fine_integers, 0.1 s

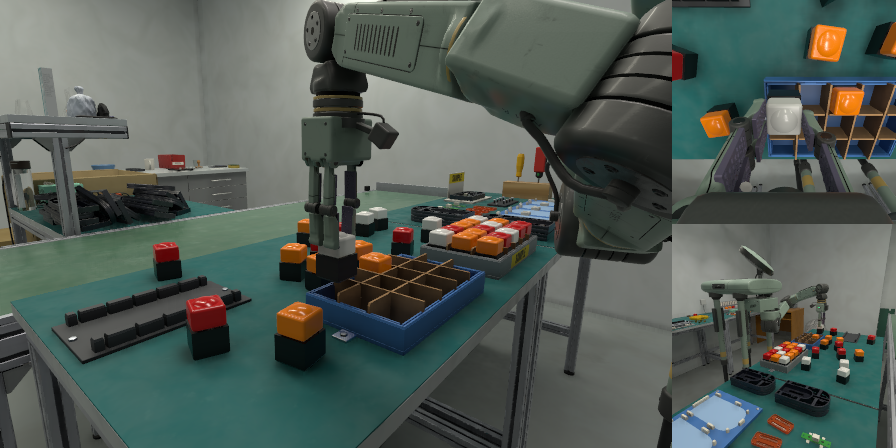R 496 245 125, 1 0 -100, 2 -100 0, 38. Base. Camera 158 624 241, 65 -73 -21, -74 -67 0
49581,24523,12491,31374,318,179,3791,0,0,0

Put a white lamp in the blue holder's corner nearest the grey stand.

49577,24606,12158,31382,338,145,0,0,-5,0
